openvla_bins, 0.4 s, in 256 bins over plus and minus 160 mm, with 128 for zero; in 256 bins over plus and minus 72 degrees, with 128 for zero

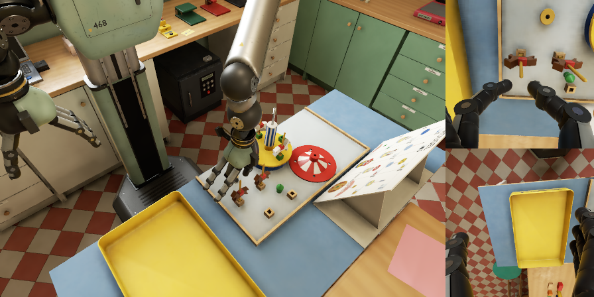R -332 7 550, 1 65 76, 78 -48 40, 126, tips 0 -75 145, 23 74 147, 0 74 147, -23 74 147. L 51 75 786, 1 65 76, 79 -48 40, 18, tips 0 19 145, 23 -103 129, 0 -17 147, -23 -100 131. Base. Camera 811, -2 -65 -76

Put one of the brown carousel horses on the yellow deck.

128 128 128 128 128 128 255 128 128 128 128 128 128 128 128 128 128 128 128 129 128 128 128 128 128 37 128 128 128 128 128 128 128 128 128 128 128 128 128 128 128
